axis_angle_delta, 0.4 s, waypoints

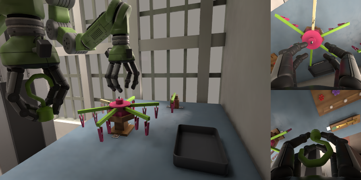R 488 -130 181, 0 0 -100, -10 -100 0, 23, tips 19 -19 146, 18 19 147, -18 6 142, -18 -6 142. L 473 163 175, 0 0 -100, 17 98 0, 45, tips 18 31 147, 18 -30 146, -18 -30 146, -18 30 146. Base. Camera 837 -264 283, -57 79 -21, 81 58 -5

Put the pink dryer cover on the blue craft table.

right position: 0.0 0.0 0.0; rotation: -0.87 -0.03 0.50 0.3; gripper: 0.9; thumb: 0.0 0.7 -0.2; index: -0.1 -1.1 -0.4; middle: 0.0 0.4 0.1; ring: 0.0 -0.4 0.1
left position: 0.2 -2.0 -4.1; rotation: -0.10 -0.05 -0.99 4.5; gripper: 4.5; thumb: 0.0 0.0 0.0; index: 0.0 -0.1 0.1; middle: 0.0 -0.1 0.1; ring: 0.0 0.1 0.1
base: 0.0 0.0 0.0
